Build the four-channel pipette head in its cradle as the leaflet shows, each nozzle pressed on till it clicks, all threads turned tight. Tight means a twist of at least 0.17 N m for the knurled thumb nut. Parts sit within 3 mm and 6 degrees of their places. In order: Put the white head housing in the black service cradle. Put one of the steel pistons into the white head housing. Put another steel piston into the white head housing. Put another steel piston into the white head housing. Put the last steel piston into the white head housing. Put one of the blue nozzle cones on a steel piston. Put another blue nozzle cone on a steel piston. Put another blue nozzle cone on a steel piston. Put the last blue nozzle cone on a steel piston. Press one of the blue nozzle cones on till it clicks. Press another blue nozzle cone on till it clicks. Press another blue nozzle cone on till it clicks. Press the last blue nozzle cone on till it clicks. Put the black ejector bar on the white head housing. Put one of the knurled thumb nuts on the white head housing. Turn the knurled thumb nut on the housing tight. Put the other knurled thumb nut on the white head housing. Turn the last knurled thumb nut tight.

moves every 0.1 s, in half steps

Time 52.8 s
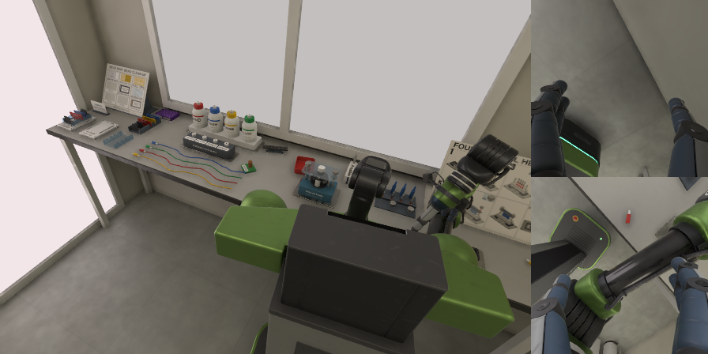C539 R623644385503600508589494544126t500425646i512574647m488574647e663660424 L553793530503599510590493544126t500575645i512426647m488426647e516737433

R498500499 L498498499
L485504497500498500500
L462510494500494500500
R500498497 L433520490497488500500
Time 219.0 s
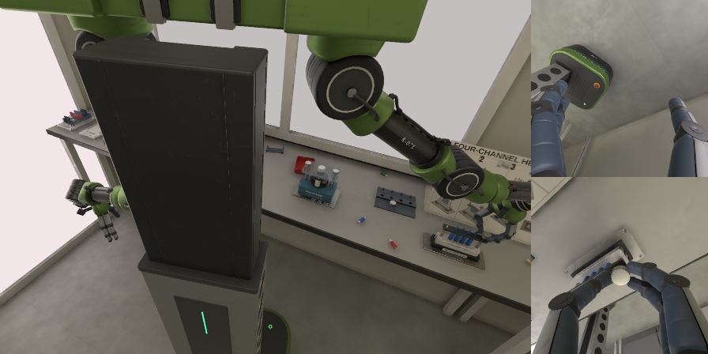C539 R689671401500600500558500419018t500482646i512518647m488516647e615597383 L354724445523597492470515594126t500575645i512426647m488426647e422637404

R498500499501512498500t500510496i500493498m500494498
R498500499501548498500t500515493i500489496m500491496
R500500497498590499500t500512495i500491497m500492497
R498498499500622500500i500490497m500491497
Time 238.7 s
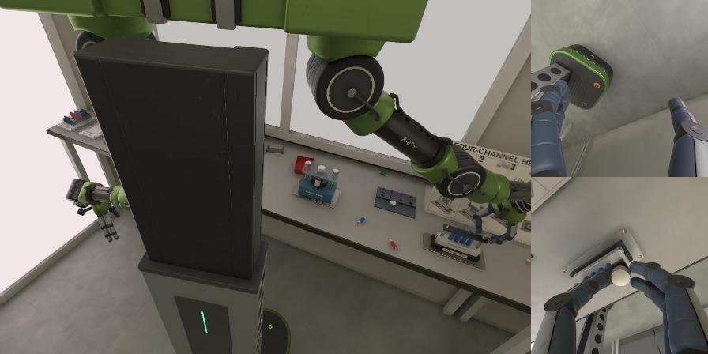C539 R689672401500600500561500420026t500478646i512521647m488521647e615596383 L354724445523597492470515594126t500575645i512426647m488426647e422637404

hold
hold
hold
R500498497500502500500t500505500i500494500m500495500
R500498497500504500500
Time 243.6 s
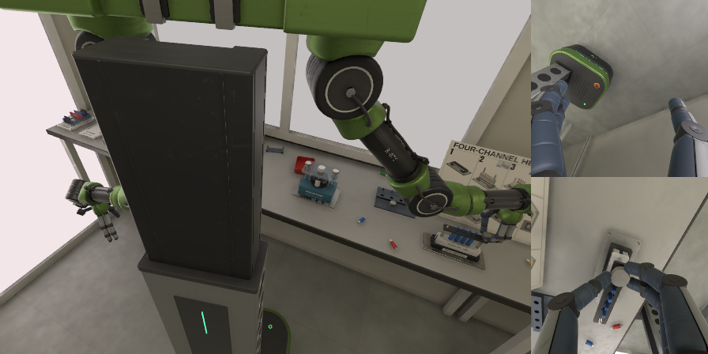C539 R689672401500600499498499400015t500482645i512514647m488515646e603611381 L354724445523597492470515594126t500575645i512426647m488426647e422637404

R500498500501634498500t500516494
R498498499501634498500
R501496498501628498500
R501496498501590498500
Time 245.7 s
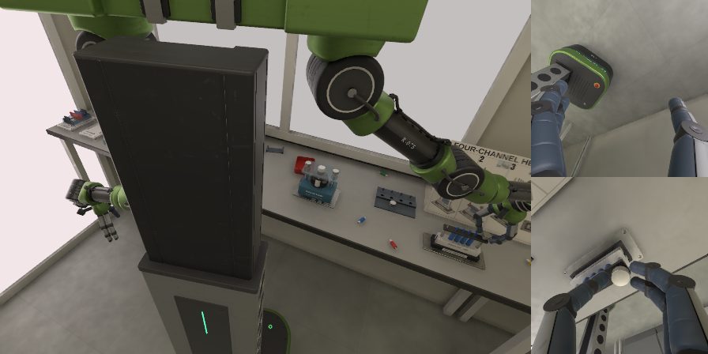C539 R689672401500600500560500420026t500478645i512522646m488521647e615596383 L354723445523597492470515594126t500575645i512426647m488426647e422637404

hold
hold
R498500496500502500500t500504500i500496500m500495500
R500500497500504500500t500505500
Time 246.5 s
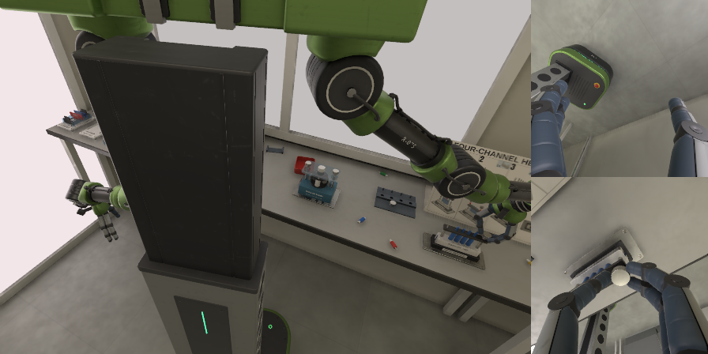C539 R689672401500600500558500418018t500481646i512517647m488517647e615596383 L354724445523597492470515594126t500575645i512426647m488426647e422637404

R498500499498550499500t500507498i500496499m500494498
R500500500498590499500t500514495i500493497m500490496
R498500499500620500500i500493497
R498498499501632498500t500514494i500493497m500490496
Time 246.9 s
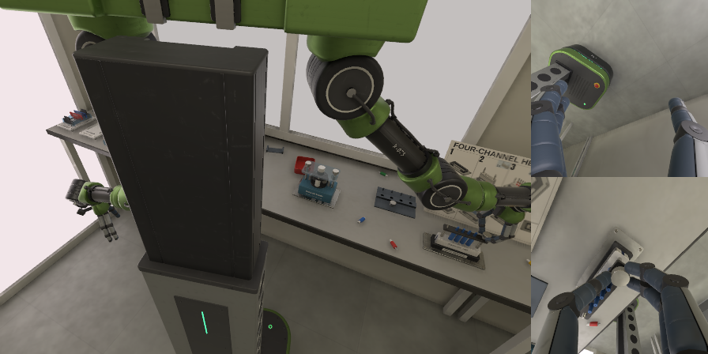C539 R689672401500600499518499402016t500482645i512515646m488516647e607607382 L354724445523597492470515594126t500575645i512426647m488426647e422637404

R498498499501634498500t500515494i500492497m500488496
R498498499501634498500t500516493i500490496m500487495
R500498497501634498500
R500498500501626498500t500515494
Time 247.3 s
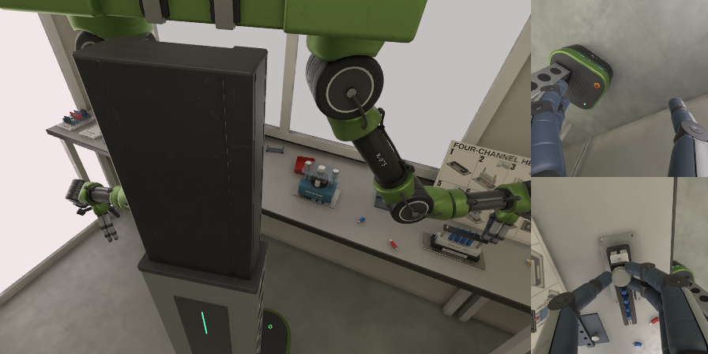C539 R689672400499600499441499419015t500483645i512515646m488516647e593619383 L354724445523597492470515594126t500575645i512426647m488426647e422637404

R500496500501588498500
R500496500500546497500
hold
Rt500513495i500492497m500488496
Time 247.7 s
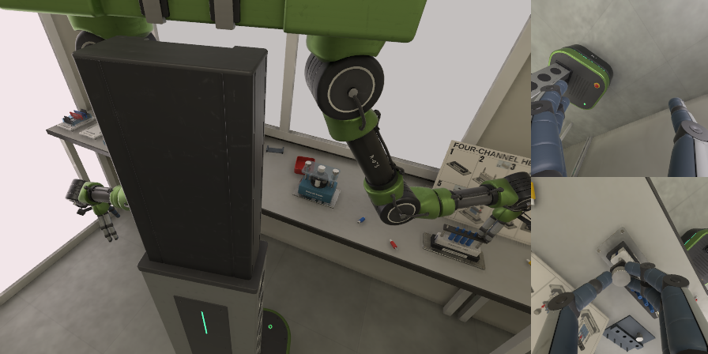C539 R690672400500600500414500448015t500483645i512515646m488516647e589622384 L354724445523597492470515594126t500575645i512426647m488426647e422637404

R498496499
Rt500510497i500493498m500490497
R498496499501496498500t500503499i500497499m500497499
R498496499500488500500t500499500i500501500m500501500
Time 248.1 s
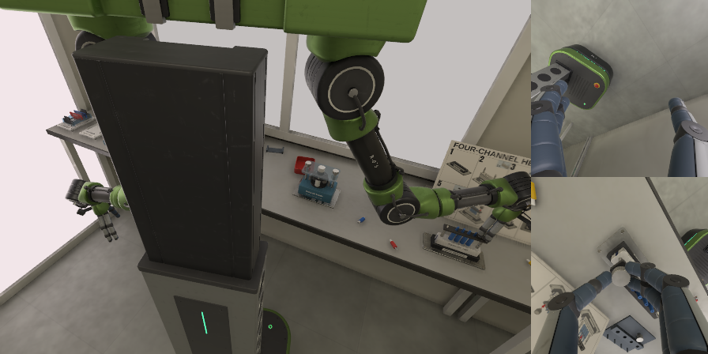C539 R690672401500600500415500447017t500482645i512516646m488517647e589622384 L354724445523597492470515594126t500575645i512426647m488426647e422637404

R497496498502450501500t500498500i500502500m500502500
R497498498500408500500t500497500i500503500m500503500
R497498498502376501500i500503500m500503500
R497498500502366501500
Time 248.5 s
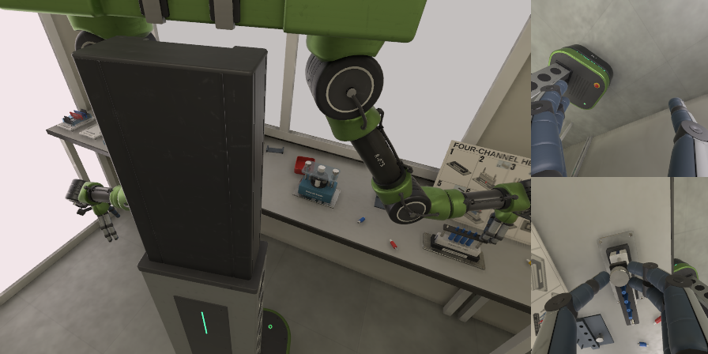C539 R689672401500600499454499411023t500479645i512519646m488520647e594619382 L354724445523597492470515594126t500575645i512426647m488426647e422637404

R497496500503364500500t500499499
R497496500503364500500
R496496499503364500500t500500499m500501500
R496496499502370501500t500500501i500501500
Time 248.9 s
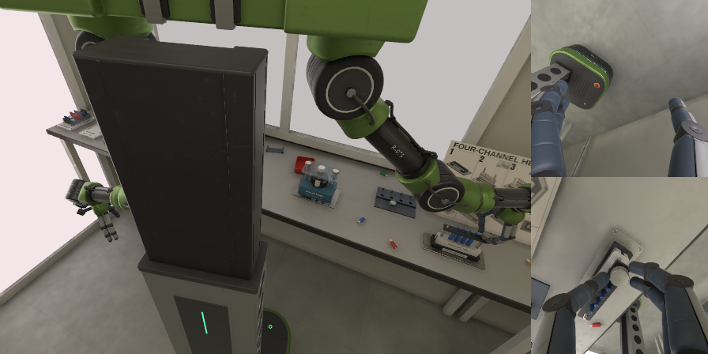C539 R689672401500600500534500406025t500479644i512520646m488521647e607606382 L354724445523597492470515594126t500575645i512426647m488426647e422637404

R496496499502408501500t500499501
Ri500501500
R496496499500486500500i500501500
hold
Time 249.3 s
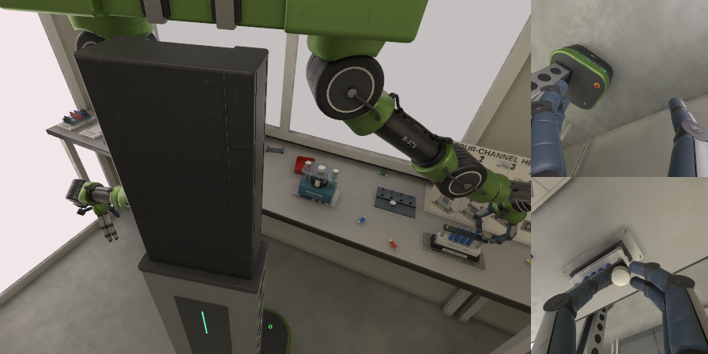C539 R689672401500600500561500421026t500478645i512521647m488521647e616596383 L354724445523597492470515594126t500575645i512426647m488426647e422637404

hold
R498498499500504500500t500504500i500496500m500495499
R500500497t500505500i500495500m500494499
R500500497500506500500i500495500m500494500
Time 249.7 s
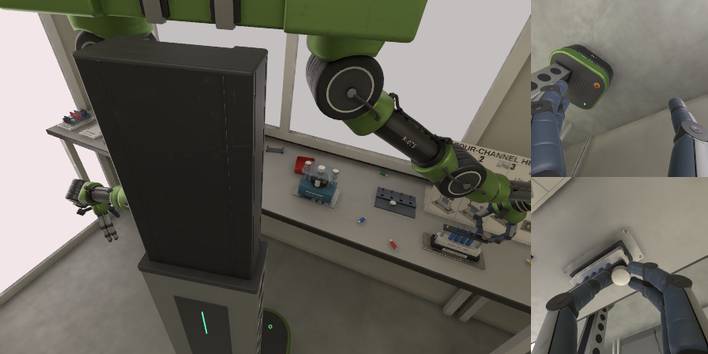C539 R689672401500600500560500420019t500481645i512518647m488517646e615596383 L354724445523597492470515594126t500575645i512426647m488426647e422637404

R500500497500506500500t500505500i500495500m500495500
R498498499500506500500t500499500i500495500m500501500
R498498499500514500500t500504499i500498499m500497499
R498500499501548498500t500510496i500494497m500492497
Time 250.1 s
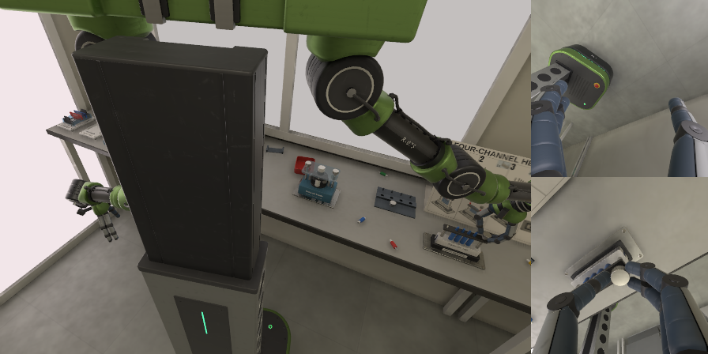C539 R689672401500600500554500416018t500481646i512516647m488516647e615596383 L354724445523597492470515594126t500575645i512426647m488426647e422637404

R498500499500590497500t500513495i500493497m500490497
R498500499498620499500i500492497
R498498499500632500500t500514495i500492497m500490496
R500498497501636498500t500515494i500491497m500489496
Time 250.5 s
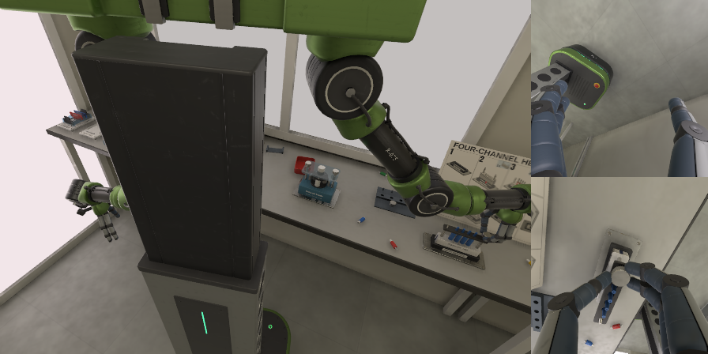C539 R689672401499600499488499401015t500483645i512515646m488516646e603611382 L354724445523597492470515594126t500575645i512426647m488426647e422637404

R500498497501634498500i500490496m500488495
R498498499501634498500
R500498500501626498500
R500498500502590497500
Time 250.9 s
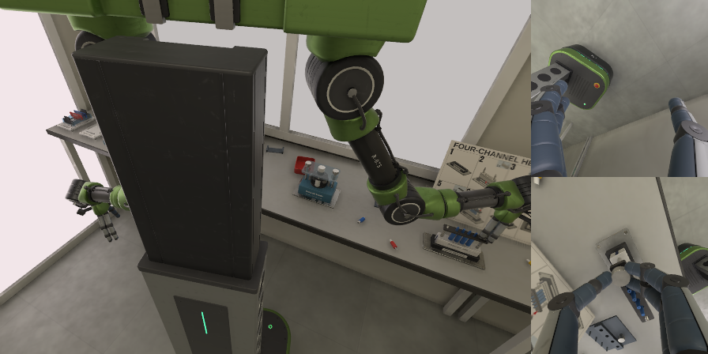C539 R689672400499600500421499438015t500483645i512515646m488516646e591621383 L354724445523597492470515594126t500575645i512426647m488426647e422637404

hold
hold
hold
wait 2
R498496499500498500500t500511496i500492498m500490497
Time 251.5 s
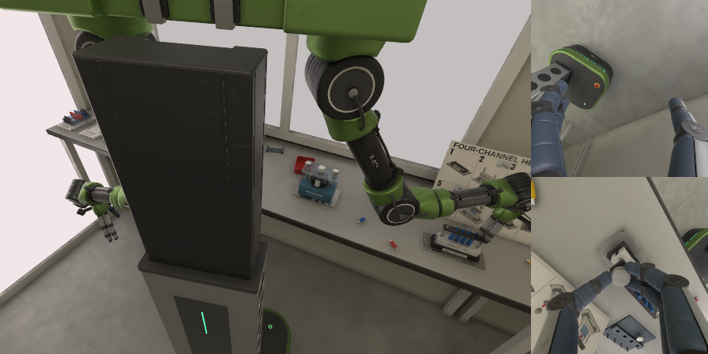C539 R689672401500600500415500448015t500483645i512515646m488516646e588622384 L354724445523597492470515594126t500575645i512426647m488426647e422637404

R498496499500488500500t500504499i500497499m500497499
R498496499499450502500t500499500i500501500m500501500
R497496498500408500500t500498500i500502500m500502500
R497496498500378500500t500497500i500503500m500503500
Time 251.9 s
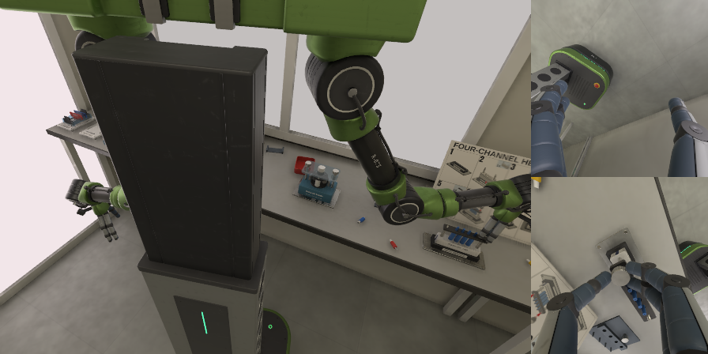C539 R689672401499600499430499428019t500481645i512517646m488517647e591620383 L354724445523597492470515594126t500575645i512426647m488426647e422637404

R496498499501366498500m500503500
R498498499503364500500
R497498500502362501500
R497496500502364501500
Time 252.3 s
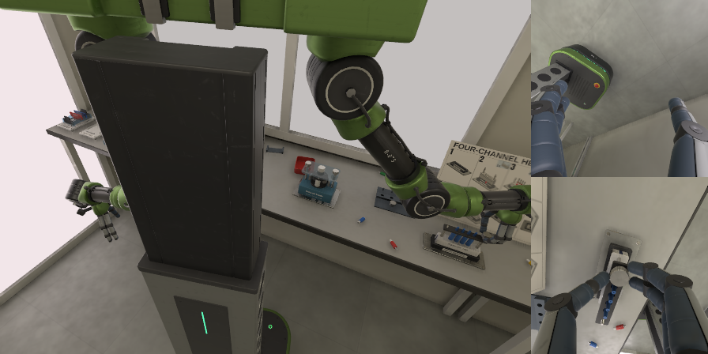C539 R689672400500600499504499400023t500479645i512519646m488520647e604610381 L354724445523597492470515594126t500575645i512426647m488426647e422637404

R497496500502370501500
R496494499502410501500i500501500m500501500
R496494499502454501500t500499500i500502500
Rm500501500
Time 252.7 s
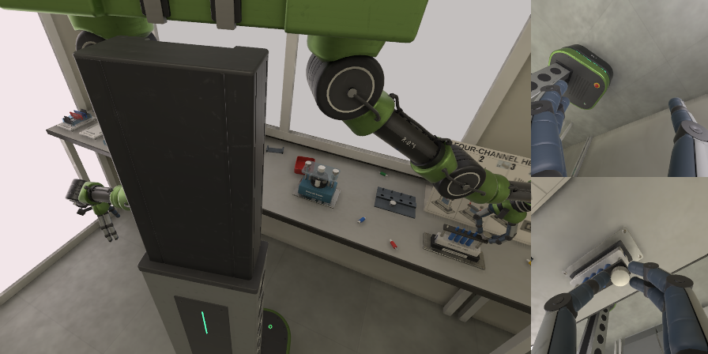C539 R689672401500600500560500420024t500479645i512520646m488520647e615596383 L355723445523597492470515594126t500575645i512426647m488426647e422637404

Rm500501500
Ri500501500
Rt500504500i500496500m500495500
Rt500505500i500495500
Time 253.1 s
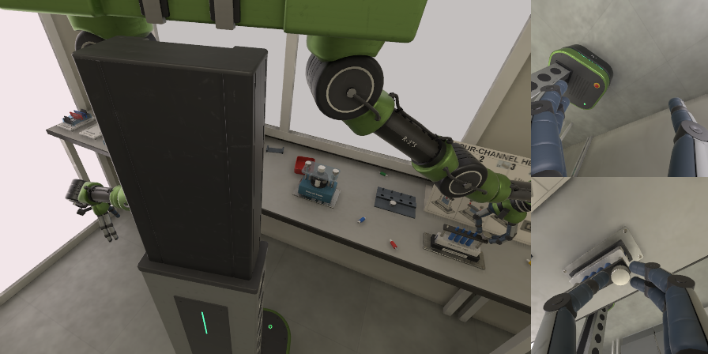C539 R689672401500600500560500420025t500479645i512521647m488520647e616595383 L354724445523597492470515594126t500575645i512426647m488426647e422637404

R498500499500504500500m500495500
Rt500499500i500495500m500495500
R498498499501506498500t500501500i500499500m500499500
R498498499501506498500t500507497i500496498m500495498
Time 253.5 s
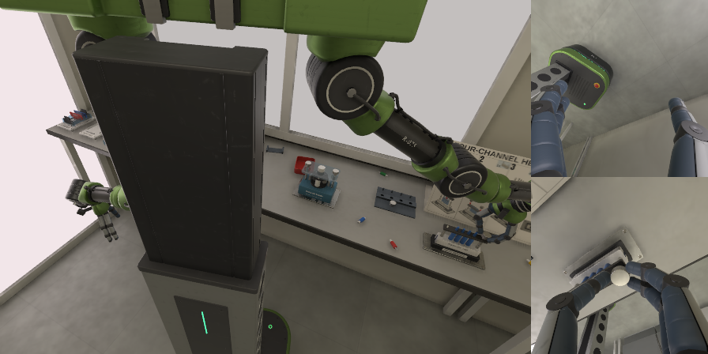C539 R689672401500600500559500419019t500480646i512516647m488516647e616596383 L354724445523597492470515594126t500575645i512426647m488426647e422637404

R497500500500514500500t500514495i500492497m500491496
R498500499500550500500t500517493i500489496m500488495
R498498499498590499500i500489496
R500498497498620499500
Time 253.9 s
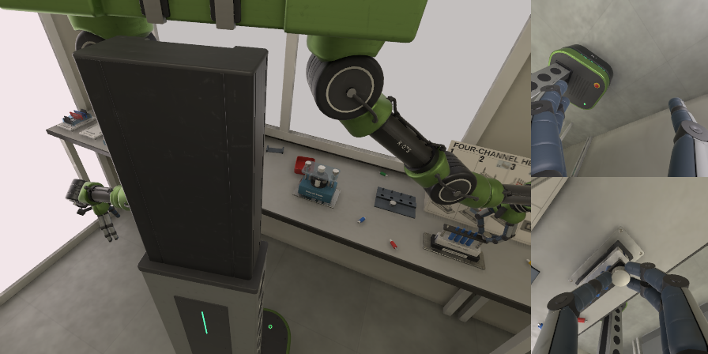C539 R689672401500600499537499407015t500483645i512515646m488515646e610603382 L354724445523597492470515594126t500575645i512426647m488426647e422637404

R498498499501632498500
R500498497501634498500
R500498497501634498500
R501498498501634498500
